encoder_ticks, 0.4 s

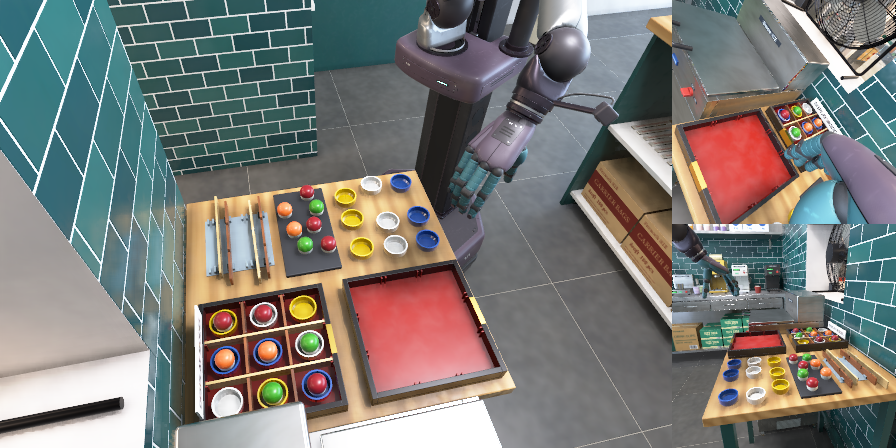R joints -78 43 -44 75 1 46 49, 500 439 268, 0 0 -100, 100 0 0, 96, tips 15 -12 123, 21 106 124, 4 106 125, -13 107 122, -28 104 102. Torso joints 680. Base. Camera 1062 652 831, -44 -47 -77, -73 68 0
1158,2532,1552,2896,2056,2568,2609,96,15,-12,123,21,106,124,4,106,125,-13,107,122,-28,104,102,680,0,0,2048

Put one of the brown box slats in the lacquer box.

1158,2531,1552,2898,2056,2568,2609,96,15,-12,123,21,106,124,4,106,125,-13,107,122,-28,104,102,680,-9,119,1921
